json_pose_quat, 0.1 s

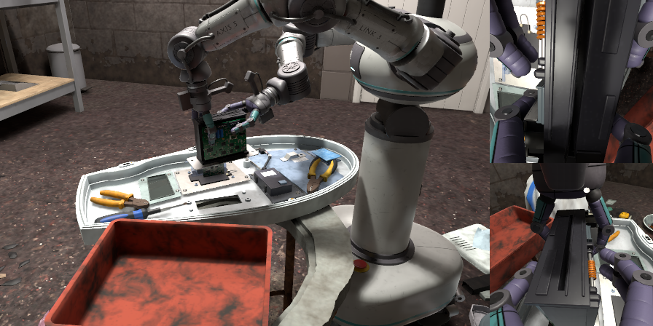R 373 208 662, 72 58 -38, 63 -78 0, 50, tips 0 -33 96, 8 29 97, -8 29 97. L 407 232 645, -12 -9 -99, -55 83 -1, 30, tips 0 21 95, 8 -19 96, -8 -22 96. Camera 238 930 940, 12 -89 -44, -99 -14 0
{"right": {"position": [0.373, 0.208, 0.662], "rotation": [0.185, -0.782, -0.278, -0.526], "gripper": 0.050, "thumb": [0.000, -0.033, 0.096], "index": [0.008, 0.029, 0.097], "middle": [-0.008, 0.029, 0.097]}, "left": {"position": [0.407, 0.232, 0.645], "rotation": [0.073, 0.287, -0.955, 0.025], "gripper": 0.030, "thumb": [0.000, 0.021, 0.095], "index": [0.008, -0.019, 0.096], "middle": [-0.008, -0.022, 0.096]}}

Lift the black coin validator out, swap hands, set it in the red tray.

{"right": {"gripper": 0.056, "thumb": [0.000, -0.034, 0.095], "index": [0.008, 0.033, 0.096], "middle": [-0.008, 0.033, 0.096]}, "left": {"position": [0.407, 0.232, 0.646], "gripper": 0.015, "thumb": [0.000, -0.014, 0.073], "index": [0.008, 0.008, 0.084], "middle": [-0.008, 0.009, 0.082]}}
